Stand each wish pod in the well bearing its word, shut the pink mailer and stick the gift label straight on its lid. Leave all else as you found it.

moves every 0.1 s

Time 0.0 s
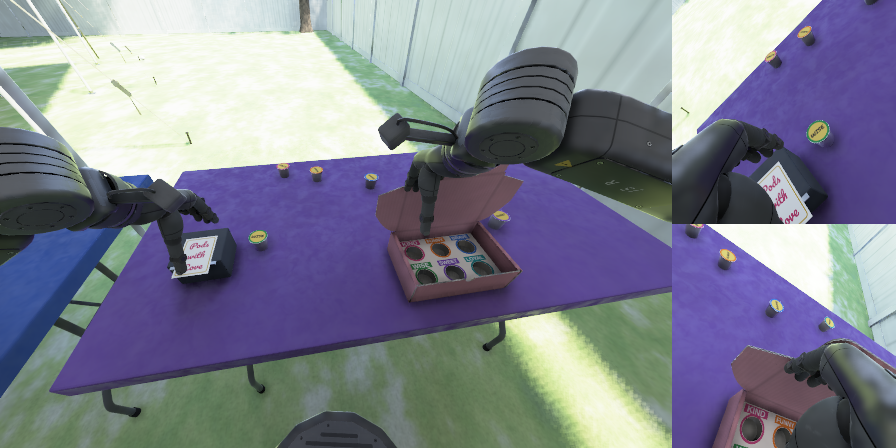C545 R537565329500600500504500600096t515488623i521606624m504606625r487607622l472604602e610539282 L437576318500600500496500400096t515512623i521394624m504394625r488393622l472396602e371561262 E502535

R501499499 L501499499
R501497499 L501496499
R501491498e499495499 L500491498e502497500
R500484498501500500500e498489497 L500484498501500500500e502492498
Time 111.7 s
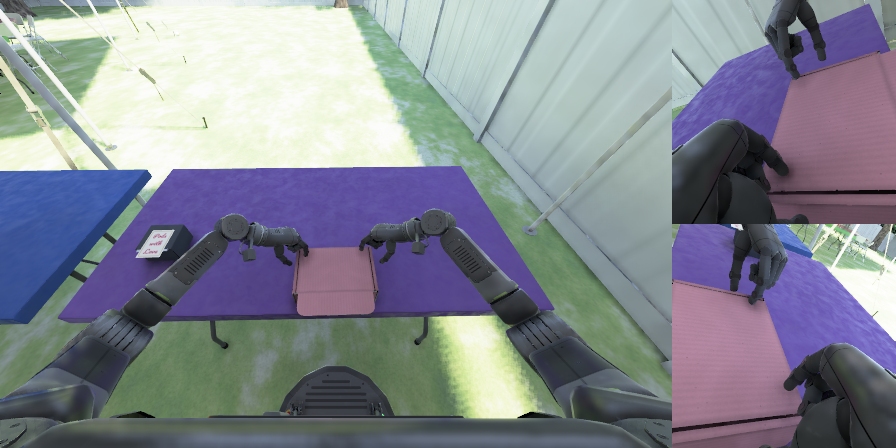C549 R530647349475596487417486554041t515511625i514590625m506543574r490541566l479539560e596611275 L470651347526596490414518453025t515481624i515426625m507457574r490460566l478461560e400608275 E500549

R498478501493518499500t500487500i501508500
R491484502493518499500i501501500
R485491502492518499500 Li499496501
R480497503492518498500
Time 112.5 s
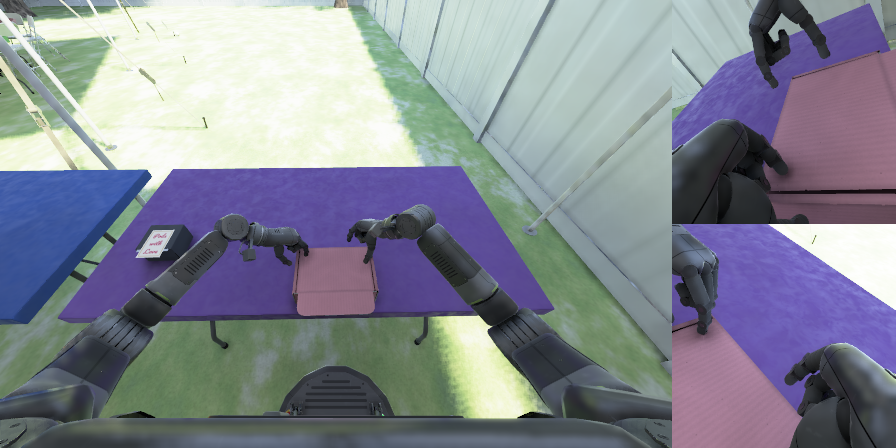C549 R516643350470594481453503588053t515500625i515593625m506543574r490541566l479539560e589613277 L470651347526596490414518453026t515481624i515424626m507457574r490460566l478461560e400608275 E500549

R476503503493518498500
R476503503492518498500
R476504502492518499500
R479509501494516499500
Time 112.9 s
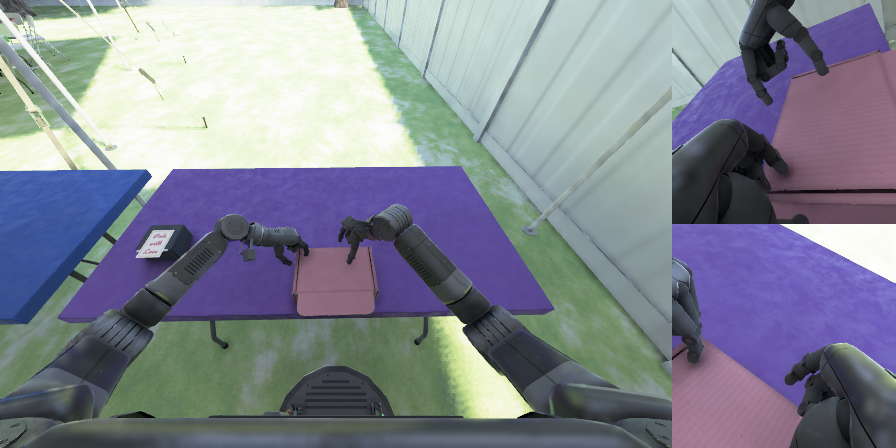C549 R507644351468592479473512596053t515500625i515593625m506543574r490541566l479539560e579616280 L470651347526596490414518453026t515481624i515424625m507457574r490460566l478461560e401608275 E500549

R484515499495513499500 Li499498500
R489521497496509499500
R494521496497506499500 L501500499i499499501
R498515497 L501488498500499501500
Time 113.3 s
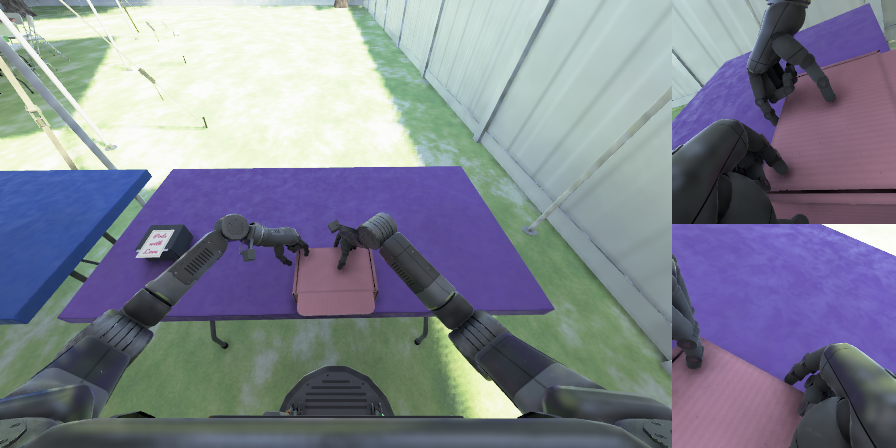C549 R502651351466592478487518597053t515500625i515593625m506543574r490541566l479539560e573619278 L470651347526596490414518453026t515481624i515424625m507457574r490460566l478461560e401608275 E500549

L502476493
L513474479501498501500i500501499
Rt500503500 L525483463502498501500i501502499
L533492452
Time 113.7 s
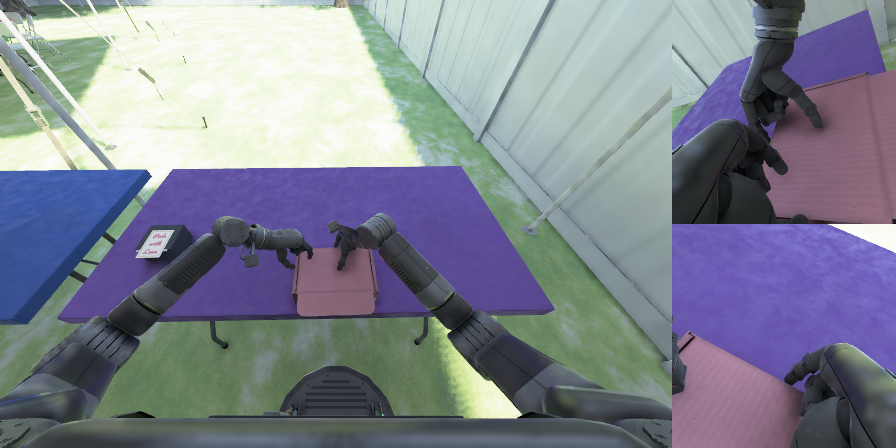C549 R502652351466591478488519597055t515498624i515593625m506543574r490541566l479539560e572619278 L474644340524597491414517451026t515482624i515424625m507457574r490460566l478461560e397607271 E500549

Rt500504500 L535494450501498500500
L535496450501498500500
R500502499 L535497450
Rt500504500 L536497450501499500500
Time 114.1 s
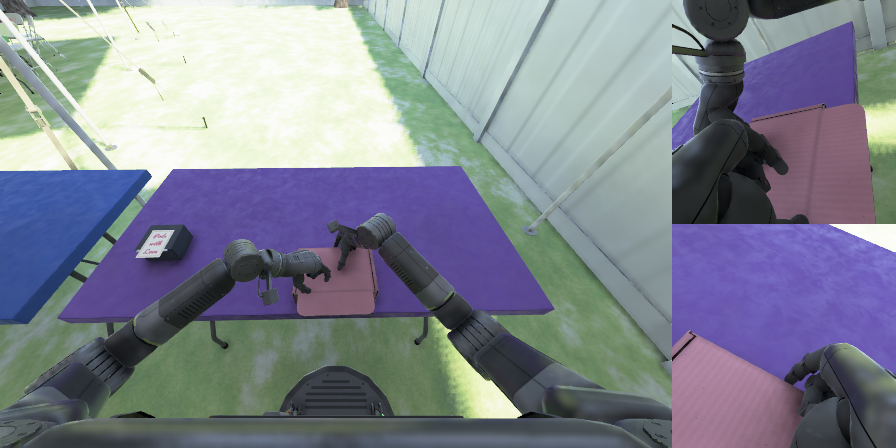C549 R502652351466591478488519597055t515499624i515593625m506543574r490541566l479539560e572619278 L489642318524597494415518450026t515482624i515425625m507457574r490460566l478461560e396611264 E500549

Rt499504500 L534499452501498500500
Rt500505501 L528509461502498501500
L519520473
L510524487
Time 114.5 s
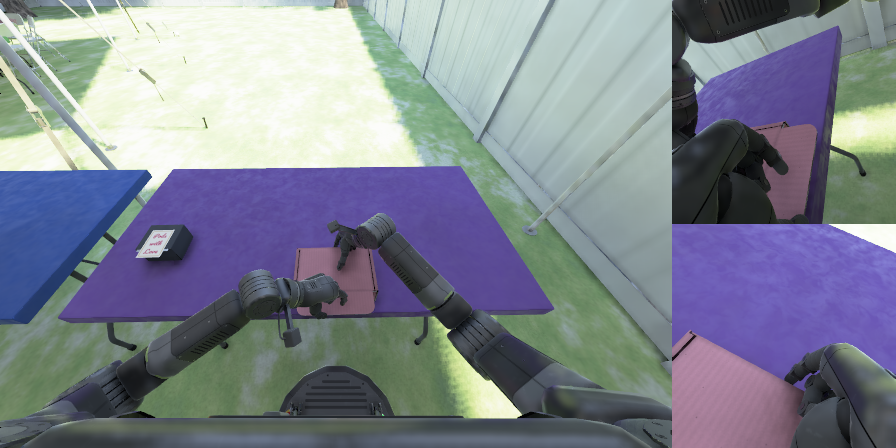C549 R502652351466591478488519597054t515499624i515593625m506543574r490541566l479539560e572619279 L499645305524597496416518448026t515482624i515425625m507457574r490460566l478461560e401618256 E500549

Rt499505501 L503523495501500499500
L500520500507501497500
R500502498 L498518500514503495500
Rt499506500 L498518501518504495500
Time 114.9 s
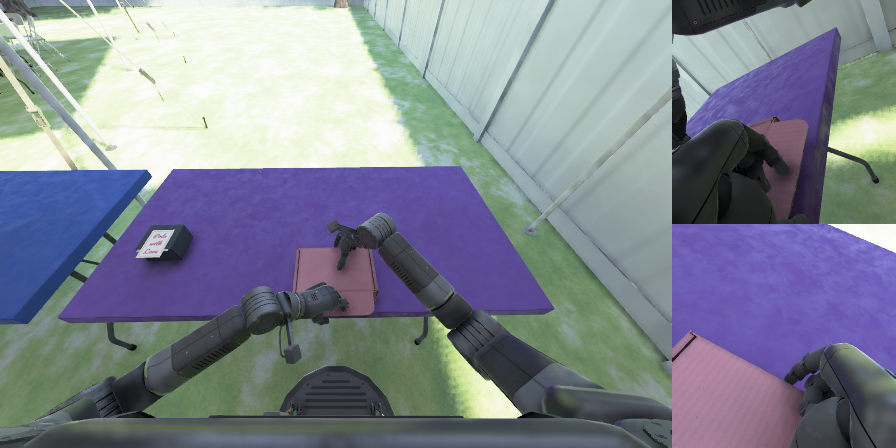C549 R502652351466591478488519597054t515499624i515593625m506543574r490541566l479539560e572619279 L500653304527596504416526452025t515482624i515426625m507457574r490460566l478461560e400619250 E500549

R500503498500500500500 L498518503518505495500
R501503499499500500500t500505500 L498517506518505496500
R501502500497500500500 L498515509518505496500i499499501
R500501502494500500500 L498512511518506498500
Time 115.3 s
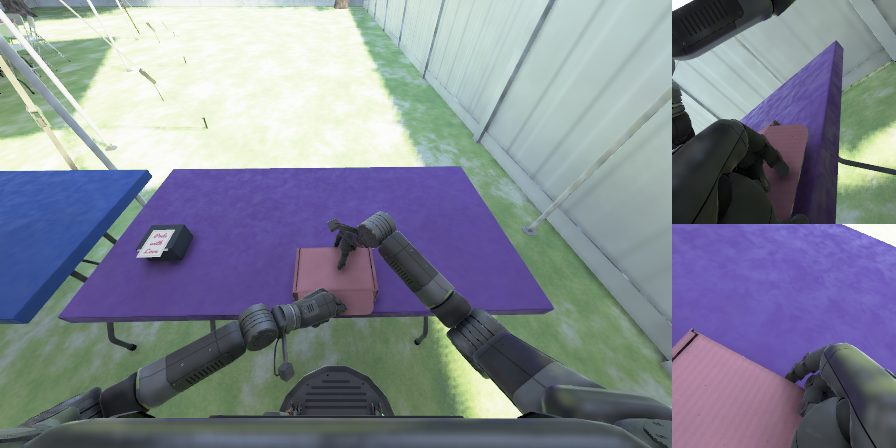C548 R502652351466591475488522597051t515503624i515595625m506543574r490541566l479539560e572619280 L500658307537589528416545469025t515482624i515426625m507457574r490460566l478461560e396617247 E500549

R500499504491500500500 L498507513516507500500
R501497504487500500500t501499500 L498499511511505501500i499500500
R501496504484500500500t500496500i499494501 L498490510506502501500
R501496504483500501500 L499483509503501501500
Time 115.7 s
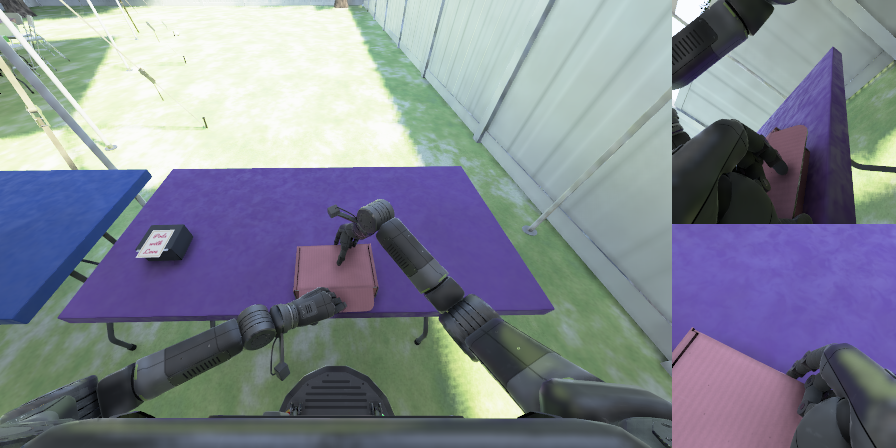C549 R502650352466585460489539592054t515502624i515599624m506543574r490541566l479539560e568615285 L499657309538584537415548480028t519483624i514424626m507457574r490460566l478461560e394614250 E500549

R501496503482500501500t500497500i499491502 L499479510503501500500i500501500
R501497503481501501500i500489502 L500477512503500499500t494497500
R500497503480501502500i500487502 L500476513503499498500t492495500
R500498502480501502500i501485502 L500476515504498497500t490494500
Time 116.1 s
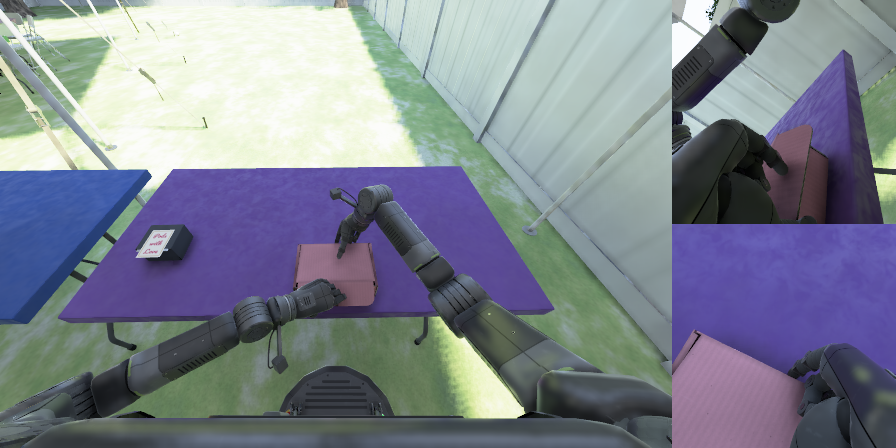C549 R502648354463573443490558581057t515500624i514601624m506543574r490541566l479539560e563609293 L499649312539583540416550480030t521486625i515425626m507457574r490460566l478461560e393613251 E500549

R500499500482501502500i501483502 L501477516504498497500t489493499
R500500498488500502500i501482503 L501483515504494497500t488492499
Ri501482502 L501489512503491500500t489492498
Ri501481502 L499495510502493508500t490492498
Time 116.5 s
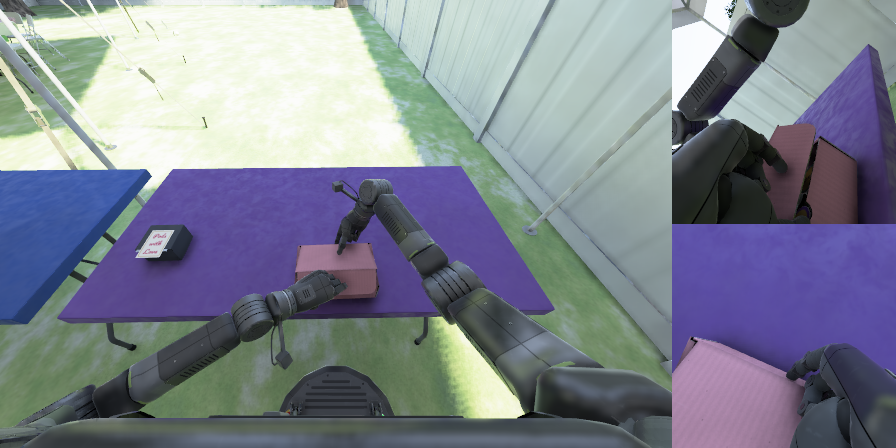C549 R502647355461565435490567573055t515500624i515598624m506543574r490541566l479539560e559604298 L499643316539580546419553475028t515482625i515421626m507457574r490460566l478461560e396616246 E500549

R499500493499499500500 L498495510501497516500t492492498i501504499
Ri500481502 L497496510500499521500i501506499
R500501495500499500500i500481502 L497498509499499523500i501508499
R500500496502498500500i500484501 L498498506501499522500i500506500
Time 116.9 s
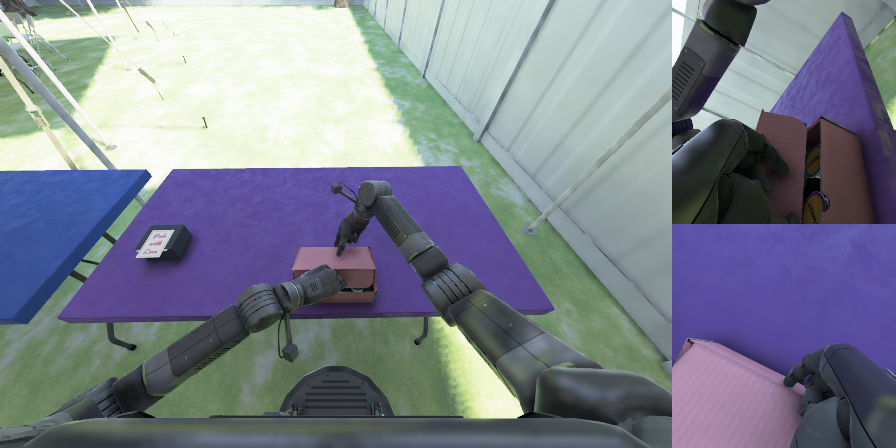C549 R502648354461566435490567574052t515500624i515590626m506543574r490541566l479539560e559605297 L498642318520586547410535475021t509477623i516426625m507457574r490460566l478461560e402619249 E500549

R500499495504498500500 L498499504503500522500t502501500
R500498495506498499500i501490500 L498500502504499522500t506505501i499501500
R501499495506499499500i501492500 L499500502504498520500t506505501i499499500
R501499497504499500500i501494500 L499500501503498513500i499498500
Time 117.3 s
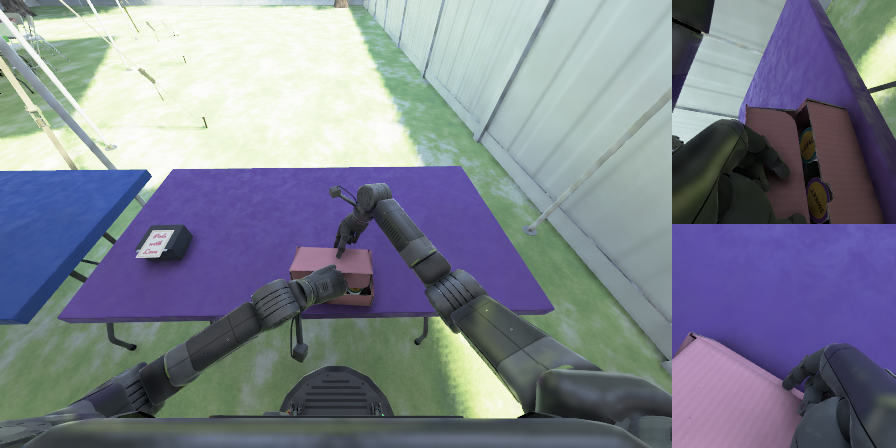C549 R502648353463571440490561578050t516500624i515586626m506543574r490541566l479539560e561607295 L497642319493586551404508475022t514480624i516429625m507457574r490460566l478461560e409622256 E500549

Ri500496500 L499499502501499506500i499497501
Ri500497500 Li499496501
Rt498501500i500499500 Li498496501
Ri499500500 Li498495500
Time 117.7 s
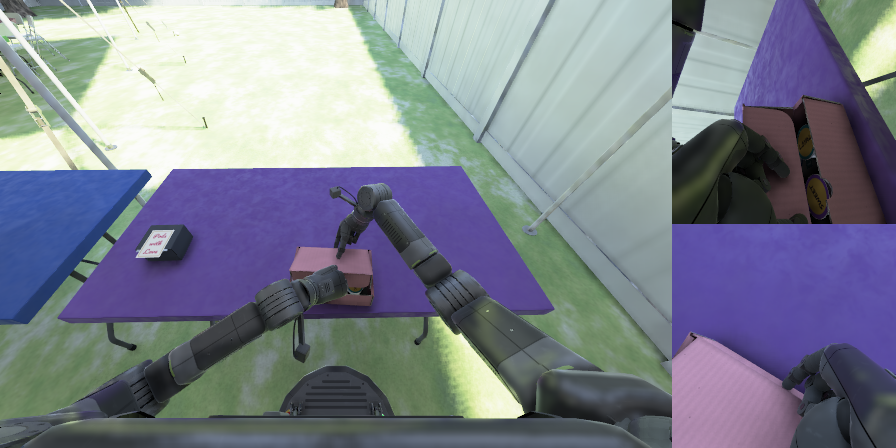C549 R502648353463571440489561579050t516500624i515587626m506543574r490541566l479539560e561608294 L496642319491585552403505475023t514481624i515428625m507457574r490460566l478461560e410622257 E500549

Rt498501500i500501500 Li498495500
Ri500502500 Li498495500
R500500498501500500500t497501500i500502500 Li498495500
R500501497503501500500i500503500 L497501501501501503500i499495500
R499502495506503499500i500503500 L494503499503504506500i499494500
R499503493508504499500i500503500 L492505498504506508500i499495501
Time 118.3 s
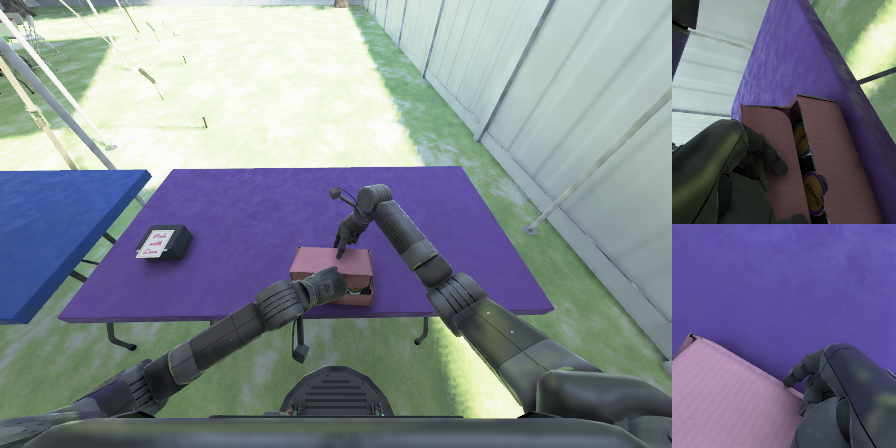C549 R502648353463573443491558581052t514500624i515591626m506543574r490541566l479539560e562609293 L495643318489584553403502477025t514481624i515424625m507457574r490460566l478461560e409622257 E500549

R498503492509505499500i500502499 L491505497504506508500
R498503492511504499500e513513484 L493506495505504508500
R498504492513501499500 L496508493507502508500i499500500
R499504493512500499500 L498510495507501505500
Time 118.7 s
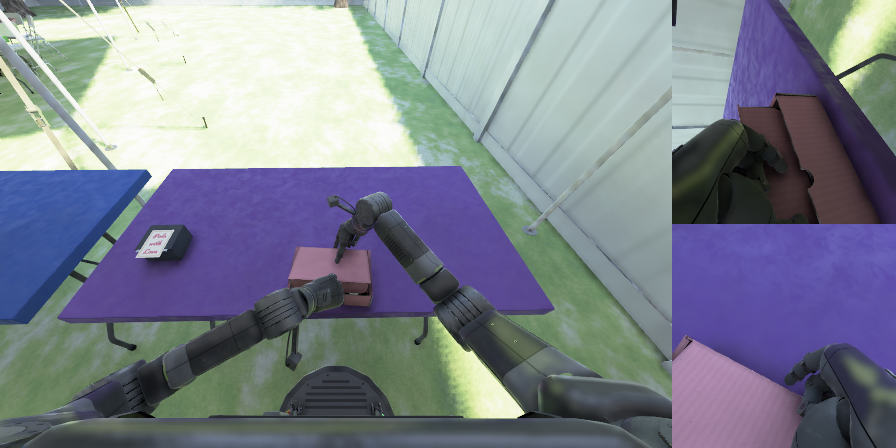C549 R501649351462581455496547588052t513501624i515593625m506543574r490541566l479539560e566613288 L493646316484579559402492484026t514481624i515422626m507457574r490460566l478461560e407621256 E500549

R499504494509499499500t501500500 L499510502505499501500i499501499
R499505494505499499500 L499508510503498499500i499501500
L499506517501497498500
R498507496502500500500 L497503517500497499500
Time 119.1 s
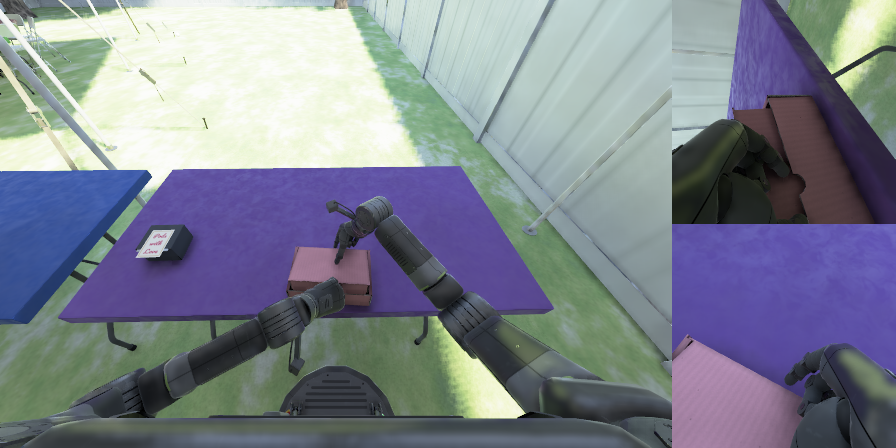C548 R501648352462584461496540592051t516502624i515593625m506543574r490541566l479539560e567615287 L493649317485577562402494483023t514481624i516429625m507457574r490460566l478461560e407622255 E500549

L496502515500497500500i498495501
R499508496t497497500 Li497492501
Rt497498500 Li497490501
Rt496497499 Li497488501
L496500508i497487501
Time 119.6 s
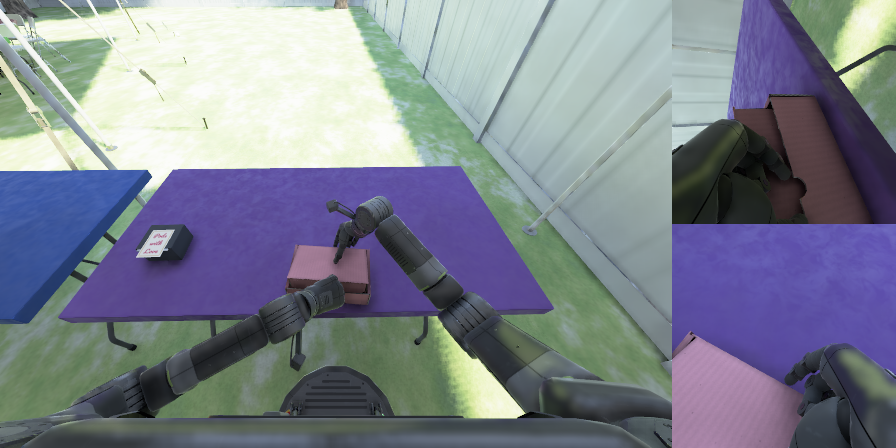C548 R501648352462584462496539592051t517502624i515593625m506543574r490541566l479539560e567615287 L493649319485577561402495482022t514481624i516431624m507457574r490460566l478461560e408622255 E500549

R499509497t495496499 L495499503i496486501
R500509498t495496500 L495497497i496486501
R500509498503500499500t494497500 L495496492498498500500i496487501
R500508496504500499500 L497495489496499499500
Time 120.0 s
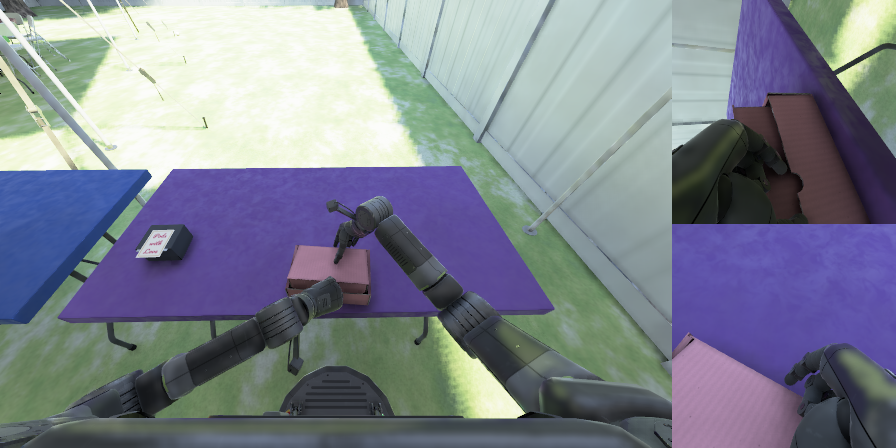C549 R501649352462584462496540592054t517499624i515593625m506543574r490541566l479539560e567615286 L492649317484577561402494481026t514481624i514423625m507457574r490460566l478461560e407622253 E500549

L498496492i499494500
Rt494504500 Li500498500
Rt495504500 L500498501500499500500i501503500
Rt495504501 Li501505500
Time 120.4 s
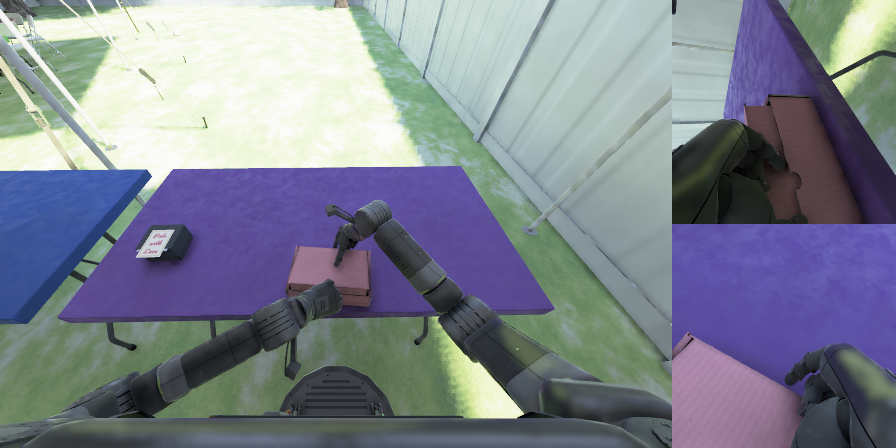C549 R501650351463585464497538593056t514497624i515593625m506543574r490541566l479539560e568616285 L491648314484580558402494481029t514481624i513417626m507457574r490460566l478461560e406621253 E500549

Rt496505501 Li501506500
Rt496506501 Li501505499
Li501504499
R501501500502499500500t497504500i500503500 L500499499i501502500
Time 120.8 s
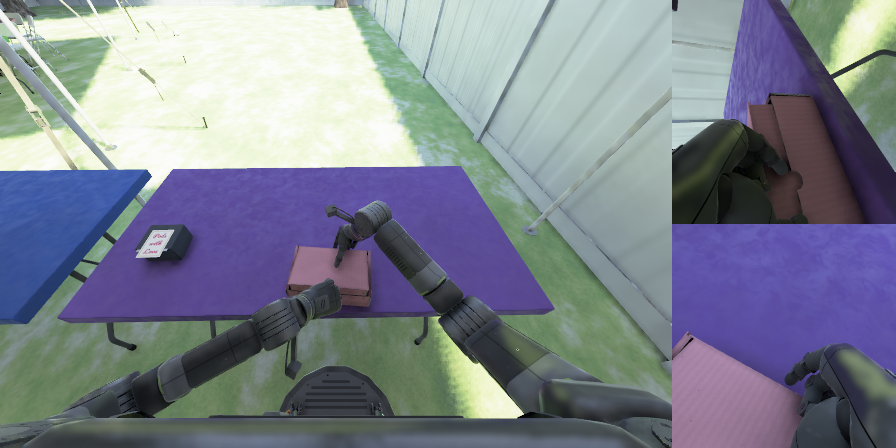C549 R501650351463586464497537593055t513498624i515593625m506543574r490541566l479539560e568616284 L491648314484580558402494480025t514481624i515424625m507457574r490460566l478461560e406622253 E500549

R502502498504500499500 L493497499496501499500
R502503496507502499500t498504500 L484494498491502498500
R502504495510502499500 L477490500486502498500
R501504496512501499500 L474488501483500497500
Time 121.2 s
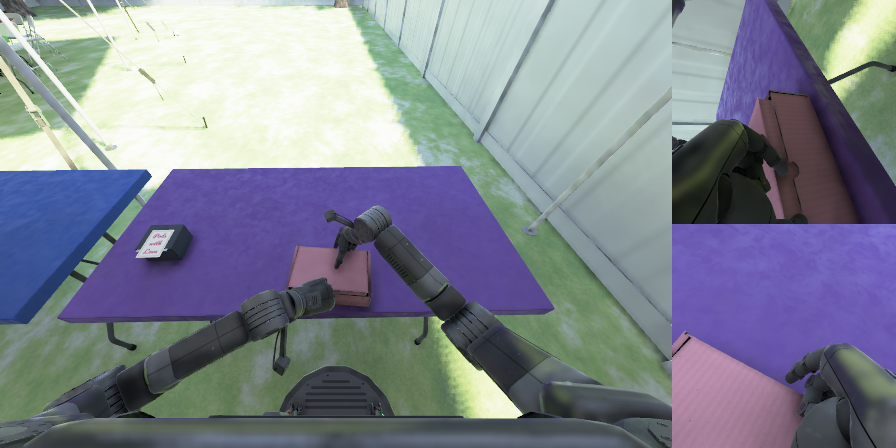C549 R501651350463589472499530595055t513499624i515596625m506543574r490541566l479539560e569618281 L486646313486585550402494483025t514481624i515425626m507457574r490460566l478461560e400617255 E500549

R501504496512500499500t499501501 L474486502481499497500
R501504497512500500500t500501501 L474487502481499497500
R501504497509499500500 L482490501487500498500
Rt501500500 L492495500494500499500
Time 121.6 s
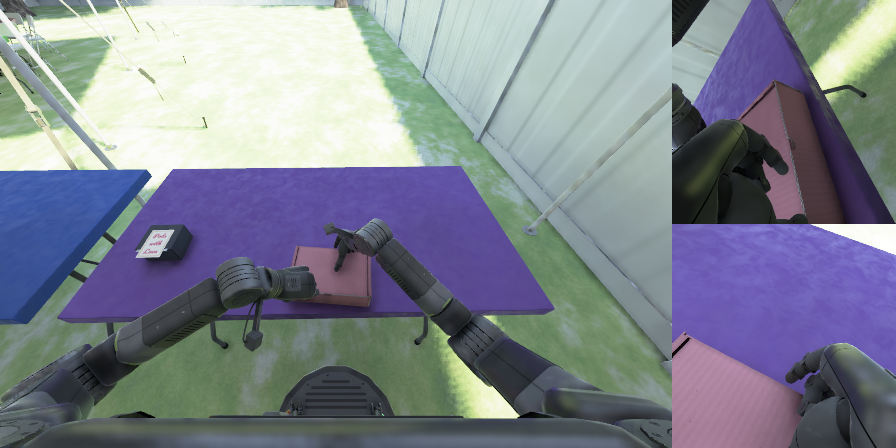C549 R501652350463592484500517599055t513499625i515596625m506543574r490541566l479539560e572620276 L477642314489595530402494483025t514481624i515425626m507457574r490460566l478461560e392609261 E500549

hold
R500504498501500500500
Rt501500500
Rt501500500
R501498498t501500500 L498497501501498499500
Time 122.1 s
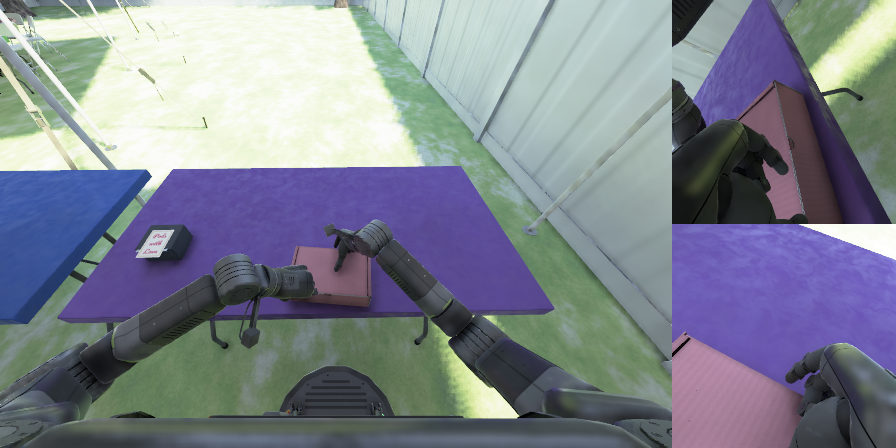C549 R501652350464592486499515599057t515498625i515596625m506543574r490541566l479539560e572620276 L476642313490595528402494483025t514481624i515425626m507457574r490460566l478461560e392608261 E500549

R503484499 L493489504502495498500
R510470502502497502500 L487485507505492497500
R522464508502491505500 L484489509507488496500
R534469512501486507500 L482498510508485495500e491500472
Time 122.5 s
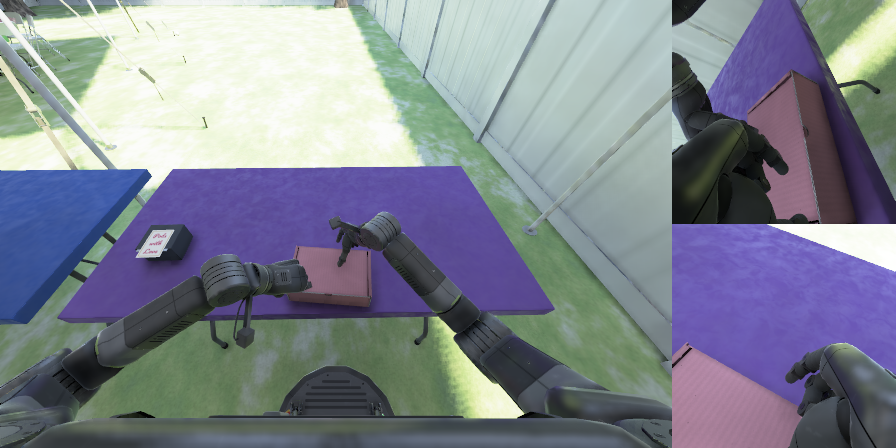C549 R505643351462591485494514599056t515498625i515596625m506543574r490541566l479539560e576618278 L472638316490594532404499473025t514481624i515425626m507457574r490460566l478461560e388607257 E500549

R543477515501484508500 L482503510509483495500e495504469
R547484517501483509500 L482505510510482496500
R548488517502483509500 L482506510510483498500
R548487518502483509500 L481506511510483498500
